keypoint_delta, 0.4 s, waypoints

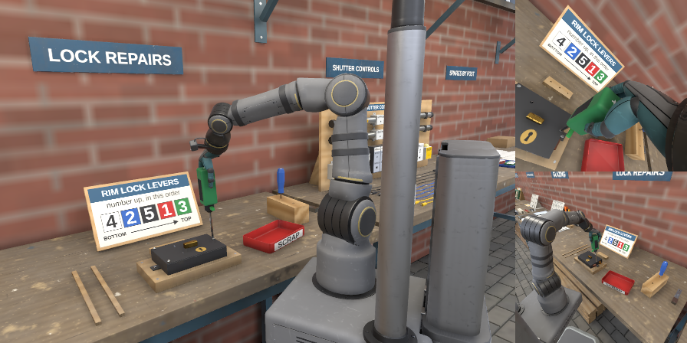R -151 231 989, -1 100 1, -45 -1 89, 36, tips 13 14 105, 20 62 105, 5 63 105. Base. Camera 1352, -1 20 98, 100 3 0

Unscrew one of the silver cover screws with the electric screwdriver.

R501505500493499514507500487t503532490i498484496m500484495
